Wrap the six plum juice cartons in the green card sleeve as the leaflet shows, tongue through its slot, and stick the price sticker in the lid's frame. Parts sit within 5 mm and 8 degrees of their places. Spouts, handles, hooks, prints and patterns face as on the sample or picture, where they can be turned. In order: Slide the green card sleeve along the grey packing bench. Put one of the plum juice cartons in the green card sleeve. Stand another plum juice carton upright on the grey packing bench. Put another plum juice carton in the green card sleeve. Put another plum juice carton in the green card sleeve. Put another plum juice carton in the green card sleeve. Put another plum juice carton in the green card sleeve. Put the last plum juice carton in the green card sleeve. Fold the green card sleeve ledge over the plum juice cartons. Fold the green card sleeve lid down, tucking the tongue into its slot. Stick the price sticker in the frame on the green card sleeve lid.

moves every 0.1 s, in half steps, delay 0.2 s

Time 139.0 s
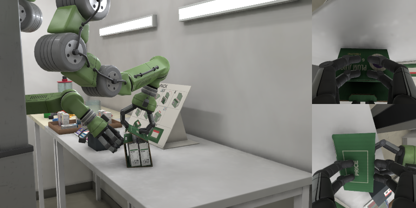C508 R477569577461592497408460494041t518472631i518529630m482529631r482470631e458518516 L465585576569572505493500600012t518514631i518486630m482485631r482514630e345535577

R502498498500500492500t500502499i500496499m500496499r500504499
R500498498t500502499i500497499r500503499
R500496498501500494500i500497500m500497500
R500496498501500494500t500502500i500497500m500497500r500503500
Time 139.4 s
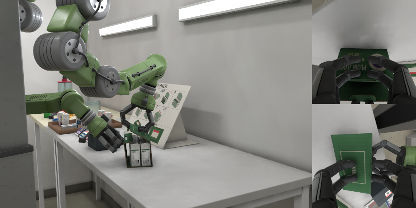C508 R477569577465594498407465493032t518476629i518524629m482523629r482477629e457519515 L465585576569572505493500600012t518514631i518486630m482485631r482514630e345535577

R500496498500500492500t500502500i500497500m500497500
R500496500t500503500i500497500m500497500r500503500
R500498500501500494500t500503500i500497500m500497500r500503500 Lm500501500
R500498500501500494500t500503500i500497500m500497500
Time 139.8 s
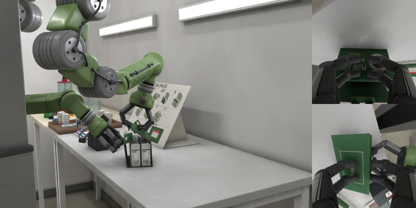C508 R477568577470595498405469493026t518478629i518521628m482520628r482480629e456519514 L465585576569572505493500600012t518514631i518486630m482485631r482514630e344535577

Ri500497500m500497500r500503500
Rt500502500i500497500m500497500
Rt500502500i500497500m500497500r500502500 Lm500500499
Rt500503500i500497500m500496500r500502500
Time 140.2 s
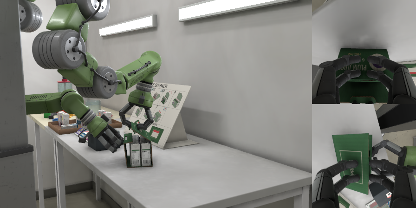C508 R477567577472596498404472493021t518481629i518519629m482518629r482483629e455519513 L465585576569572505493500600012t518514631i518486630m482486631r482514630e345535577

Rr500502500
Ri500497499
Lr500500501
R502500500
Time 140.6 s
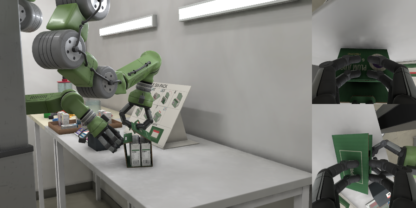C508 R477567577472596498404472493018t518483629i518518629m482517630r482485629e455519513 L465585576569572505493500600012t518514631i518486630m482486630r482514630e345535577

R504500499 Lm500500501
R506500499t500503500i500496499m500496499r500502500
R506502499499500504500t500502500
R506504499498500511500i500498500m500498500r500500501
R502504500499500515500t500500501i500499500r500499501
